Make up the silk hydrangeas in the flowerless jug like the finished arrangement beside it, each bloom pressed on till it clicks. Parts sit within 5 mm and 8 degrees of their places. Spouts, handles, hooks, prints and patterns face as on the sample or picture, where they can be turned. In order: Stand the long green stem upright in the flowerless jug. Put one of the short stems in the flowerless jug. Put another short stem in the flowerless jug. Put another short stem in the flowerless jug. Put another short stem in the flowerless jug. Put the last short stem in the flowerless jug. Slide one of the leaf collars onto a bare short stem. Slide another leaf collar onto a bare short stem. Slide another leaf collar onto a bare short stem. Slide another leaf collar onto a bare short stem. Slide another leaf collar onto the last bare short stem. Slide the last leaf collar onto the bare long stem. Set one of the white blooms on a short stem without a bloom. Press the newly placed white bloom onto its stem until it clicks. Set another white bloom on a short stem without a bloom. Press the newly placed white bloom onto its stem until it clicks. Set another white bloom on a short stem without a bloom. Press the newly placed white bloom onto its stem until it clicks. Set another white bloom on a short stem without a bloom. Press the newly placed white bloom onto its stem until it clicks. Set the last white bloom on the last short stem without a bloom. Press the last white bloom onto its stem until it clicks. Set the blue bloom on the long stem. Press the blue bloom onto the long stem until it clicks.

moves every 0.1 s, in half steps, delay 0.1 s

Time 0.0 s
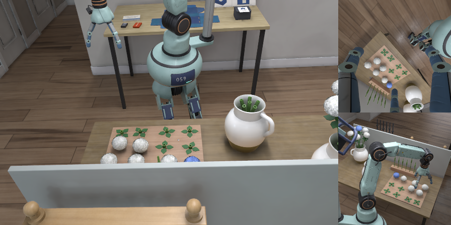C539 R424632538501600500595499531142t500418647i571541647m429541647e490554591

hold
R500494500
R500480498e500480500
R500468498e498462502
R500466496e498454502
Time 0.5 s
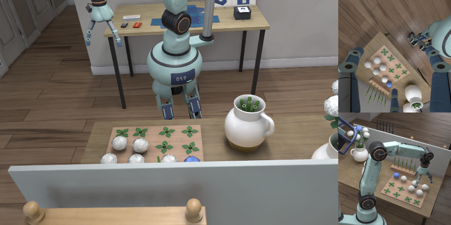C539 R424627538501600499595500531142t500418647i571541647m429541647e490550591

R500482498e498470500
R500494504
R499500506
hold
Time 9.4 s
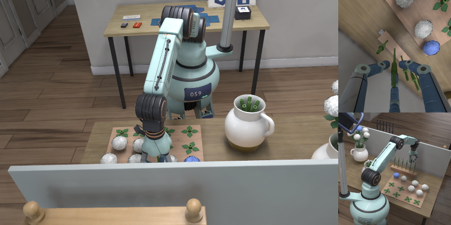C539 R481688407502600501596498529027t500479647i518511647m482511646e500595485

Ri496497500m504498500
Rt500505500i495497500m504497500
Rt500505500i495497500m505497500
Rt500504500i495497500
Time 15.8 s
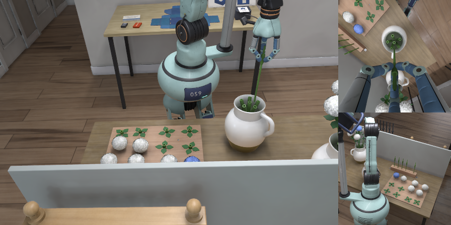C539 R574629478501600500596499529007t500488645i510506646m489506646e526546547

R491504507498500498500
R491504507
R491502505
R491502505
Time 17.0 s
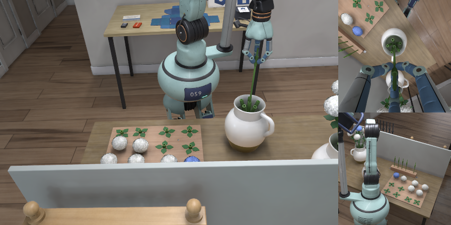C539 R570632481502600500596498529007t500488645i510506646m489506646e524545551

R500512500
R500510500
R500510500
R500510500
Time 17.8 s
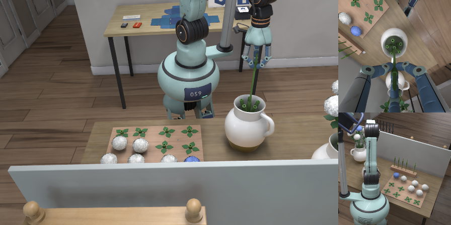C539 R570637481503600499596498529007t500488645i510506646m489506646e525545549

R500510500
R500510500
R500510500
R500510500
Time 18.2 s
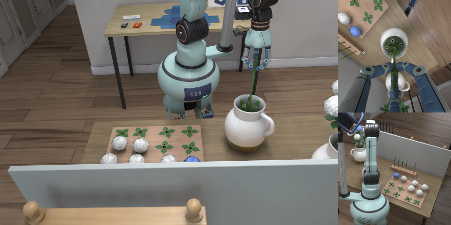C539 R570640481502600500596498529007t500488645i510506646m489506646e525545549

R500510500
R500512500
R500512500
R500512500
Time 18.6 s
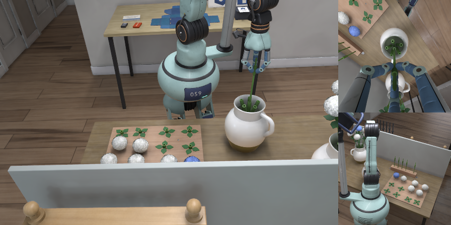C539 R570642481502600499596498529007t500488645i510506646m489506646e526545548

R500510500
R500510500
R500512500t500517490i477488484m523486483
R500500500t500520488i474486481m527485479
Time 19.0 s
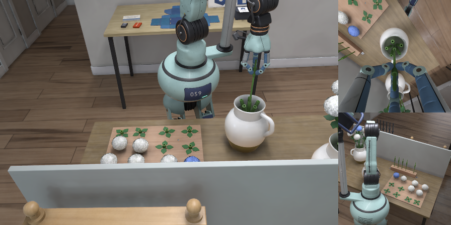C539 R570644481503600499596498529007t500488645i509506645m489506646e526545547

Rt500521487i474486480
hold
Rm527484479
hold
hold
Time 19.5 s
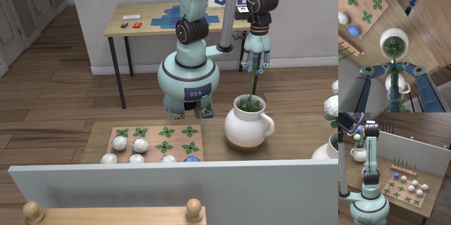C539 R570643481502600499596498529008t500488645i510506646m489506646e526545548

Rt500514492i482490488m519489487
Rt500503499i495497498m505497498
Rt500498500i501501500m499501500
Rt500497500i503502500m497502500
Rt500494500i507504500m495503500
Rt500489500i510506500m492505500
Rt500492501
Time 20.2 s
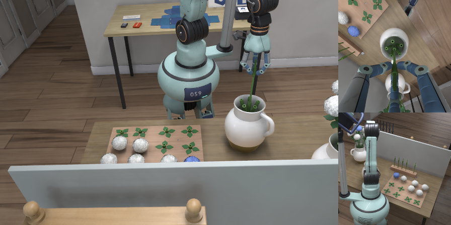C539 R570644481502600499596498529021t500482646i516509646m484509646e526545547

Ri505503501
hold
hold
R500488500
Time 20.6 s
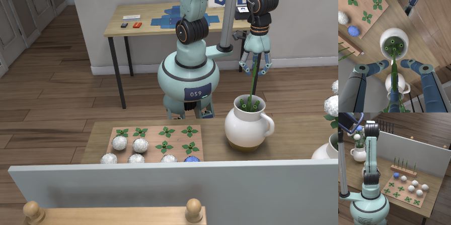C539 R570644481502600499596498529031t500477646i521512647m480512646e526545547

R500472500
R498456502
R498446500
R498440498
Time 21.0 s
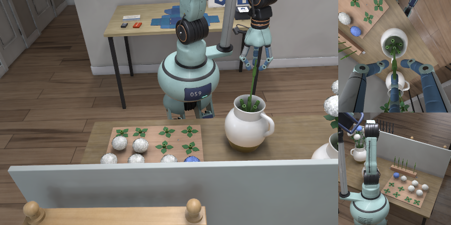C539 R570635481503600499596498529031t500477646i521512647m480512646e524545550

R493442491502498500500
R480472465502494500500
R467506438500492502500
R460536423500492502500
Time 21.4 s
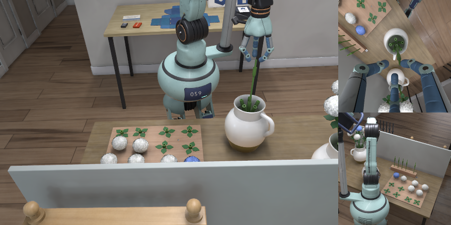C539 R566628474502600500595498533031t500477646i521512647m480512646e525545548

R457552421500490500500
R457560421500490500500
R457560421498490502500
R457560419498490502500
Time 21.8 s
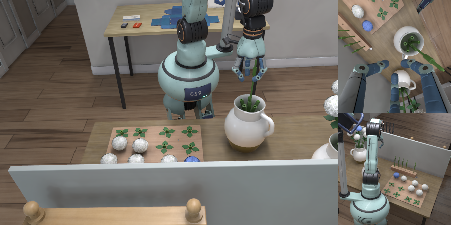C539 R557640456502600501592498539031t500477646i521512647m480512646e528550533

R459558421498492502500
R458558423498492502500
R459560421498490500500t500499500
R457560421498490500500
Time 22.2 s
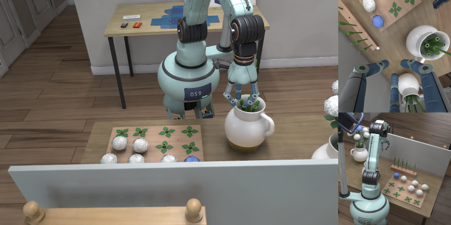C539 R548653439502600501589498546031t500477646i521512647m480512646e529559517

R457560421500490502500
R459558421500490502500
R461558421498490500500
R460558423498492500500
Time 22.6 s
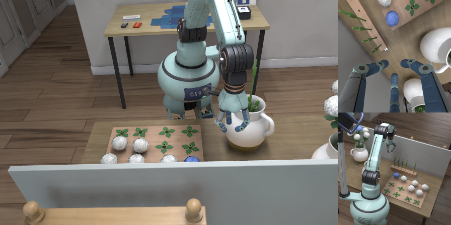C539 R539666422502600502585498552032t500476646i521512647m480512646e527572501

R458560423498492502500
R465564434498492502500
R474564449498494500500
R487550472498496500500
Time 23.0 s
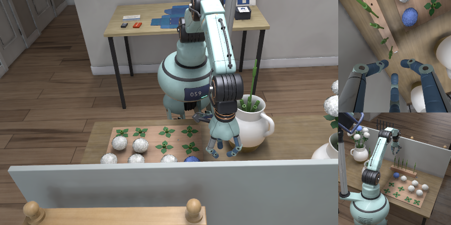C539 R531679407501600502582498557032t500476646i521512647m480512646e524587488

R495532491
R500516498
hold
hold
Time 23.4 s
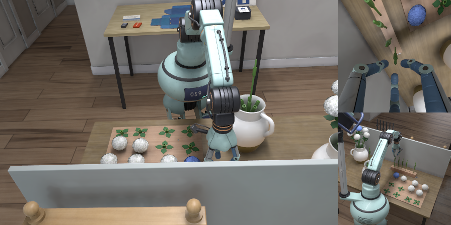C539 R531684406501600501582499558032t500476646i521512647m480512646e524590486

hold
R500504502
R500512502i498499499
R502524504502500500500t500505498i493496497m505497498
R502534504t500502500i498499500m501499501
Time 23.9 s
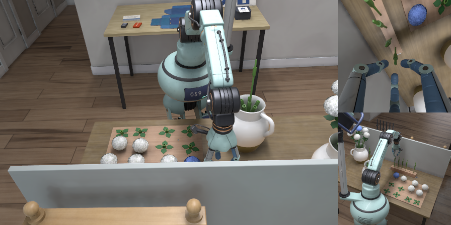C539 R531685406501600501582499558031t500476646i520512647m480512646e524591486

R502542502t500507497i491495496m508495496
R502544500t500500501i502501501m500500501
R502542502t500505498i493496497m507496497
R500538502t500496502i503502502m496502502
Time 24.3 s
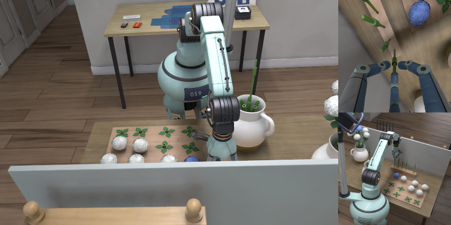C539 R531694407501600502582498558021t500481645i515509645m484509645e525595484

R500526500t500498502i503502502m497502502
R500518500t500497502
Rm498501501
hold
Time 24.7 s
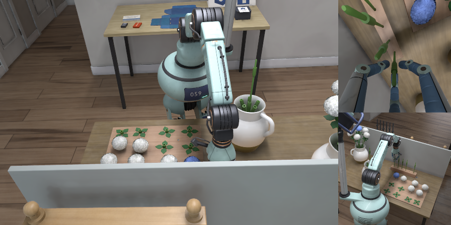C539 R531700407501600502582498558026t500479647i517510647m482511647e525597483

Rt500506500i496497500m504497500
hold
Rt500506500i495497500m504498500
Rt500506500i495497500m505498500
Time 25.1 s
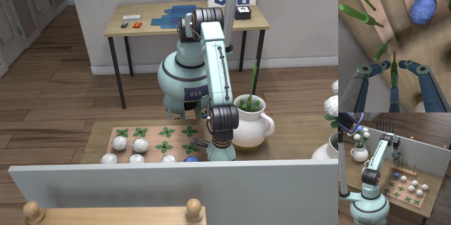C539 R531700407501600502582498558018t500484647i515508647m484509647e525597483

Rt500506500i495497500m505498500
Rm504497500
Rt500502499i497498499m501499499
Rt500510494i486492491m512493492
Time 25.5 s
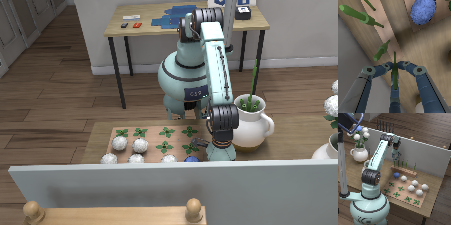C539 R531699407501600501582498558011t500488648i512507648m488507647e525597483

Rt500518489i478487484m520488486
Rt500514492i483489488m516491490
Rt500516491i480487486m519490488
Rt500517491i479486485m520489487
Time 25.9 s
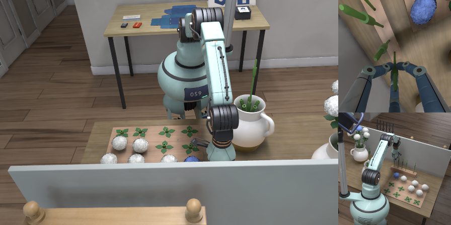C539 R531700407501600502582498558008t500489646i510507646m489506646e525597483

Rt500517490
R500494500
R500486500
R500472500
R500460498
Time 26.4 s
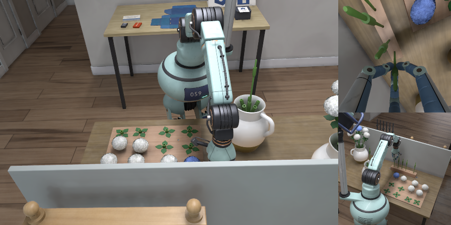C539 R531697407501600502582498558008t500489646i510507646m489506646e525595484

R498452498
R498448500i479485484m521490486
R500450500
R500456500
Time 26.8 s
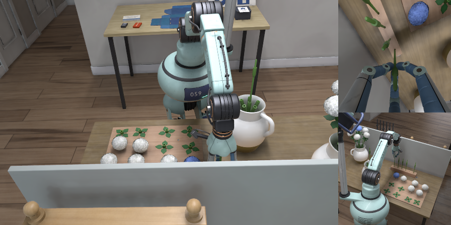C539 R531687407501600501582499558008t500489646i510507646m490506646e524591486

R500470498
R500480498
hold
R500496500
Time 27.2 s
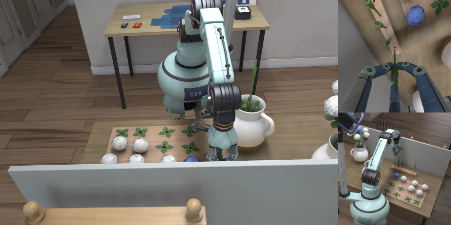C539 R531681407501600501582499558007t500489646i510507646m490506645e524589487

hold
hold
R507494509
R518488520498500500500
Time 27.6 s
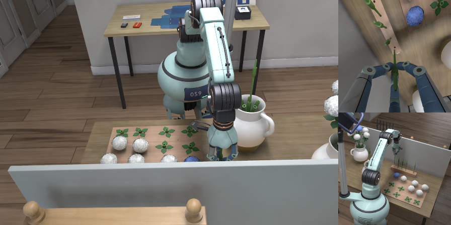C539 R532680407501600502582498558007t500489646i510507646m490506645e525588488

R536474538496500502500
R550462556494500501500i479484484m520490487
R561456567494500501500
R566452572494500503500
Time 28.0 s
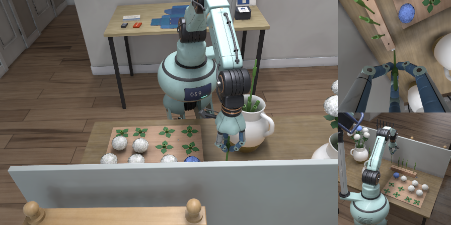C539 R541673418500600497582502558007t500489646i511506646m490506645e529575498

R566450572494500503500t500519489i476483481m523489485
R566450574492500501500t500522487i473482478m525487482
R566452574492500501500t500517490i479485483m520491487
R566452574494500501500
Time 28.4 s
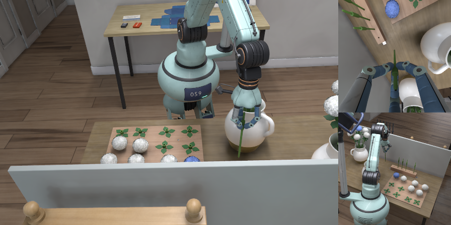C539 R556663434498600490582507557007t500489646i511506646m490506645e533561514

R568450574494500501500
R568450574494500501500t500519489i476483481m522489485
R568450574494500501500t500521487i473482478m525487482
R566452572494500501500t500524485i471480475m527486480
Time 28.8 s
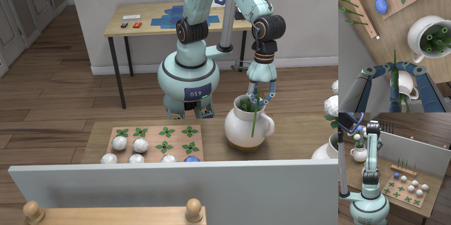C539 R570652450497599485582512556007t500489646i511506646m490506645e535553529

R566452572494500501500
R564454572494500503500t500521487i473482478m524487483
R561454579494500503500t500522485i472481476m525487481
R551458586494500501500t500523485i470481475m527486480
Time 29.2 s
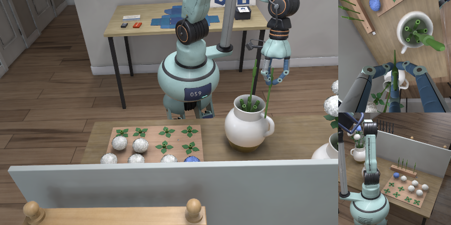C539 R584641467494598479581517556007t500489646i511506646m491506645e534548540

R529466596494500501500
R506478603492500501500
R484490605492500501500
R470500603494500501500
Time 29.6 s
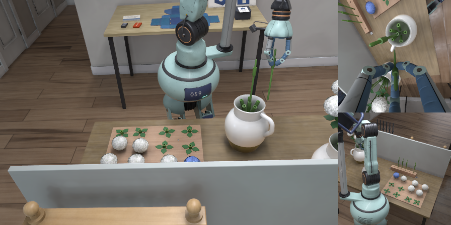C539 R586636489493596472581522554007t500490646i511506646m491506645e524544553

R465508593496500502500
R467516577498500502500
R477524544498500502500
R489526509500500502500
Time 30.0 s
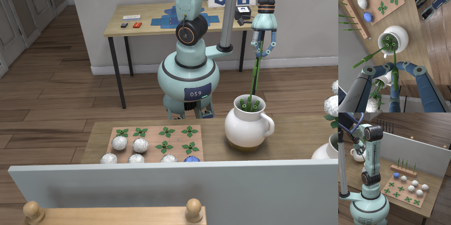C539 R579639504492594468581525553007t500490646i511506646m491506645e514543560

R498518496t500521487i473482478m524487483
Rt500516490i478485483m518490488
hold
hold
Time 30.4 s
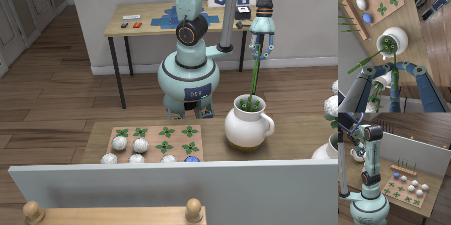C539 R579641504492594468581525553007t500489646i511506646m490506645e515543559

R498500500
R496502500
R494502499
R492504497
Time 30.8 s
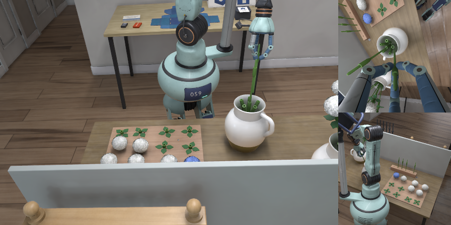C539 R578642504492594468581525553007t500489646i511506646m490506645e515543560

R490506497
R490506497
R490504497
R490504497
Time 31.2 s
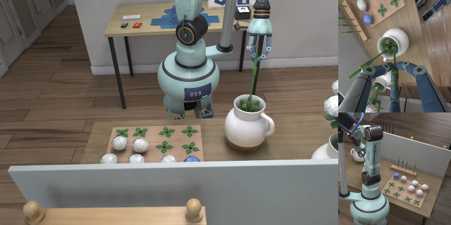C539 R576643503492595468581525553007t500489646i511506646m490506645e514543560

R492506497
R494506497
R496508496
R496510496
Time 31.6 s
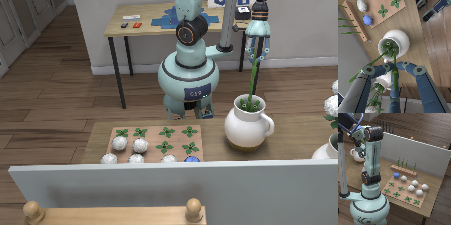C539 R575644502492595468581525553007t500489646i511506646m490506645e514543560

R498510496
R498510496
R498514496t501519488i475484480m521489486
R500500500t501523486i471482476m525487482
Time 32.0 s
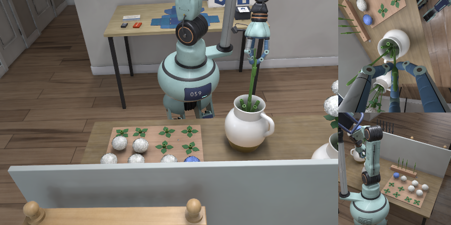C539 R574645502492594468581525553007t500489645i511506646m490506645e515543560

Rt501522486
Rt501522486
Rt501522486
hold
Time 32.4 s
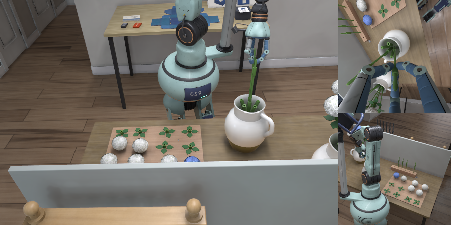C539 R574645502492594468581525553007t500489645i511506646m490506645e515543560

hold
R500494502500500498500t501518490i477484482m519490488
R502488504t501517491i478485484m518491489
R507486507t501517491
R513490506t501517491
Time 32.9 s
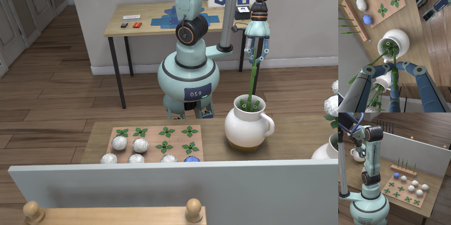C539 R575643502493595468581524553007t500489646i511506646m490506645e513543561

R516494504
R516496504t501517490
hold
hold
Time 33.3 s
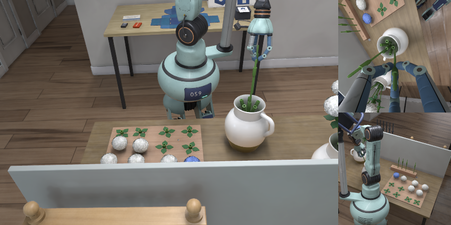C539 R578642503492595468581524553008t500489646i511506646m490506645e515543560

R500500500
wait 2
R496502498t501517490
R492504497t501517490
R488506497498500502500t501517490
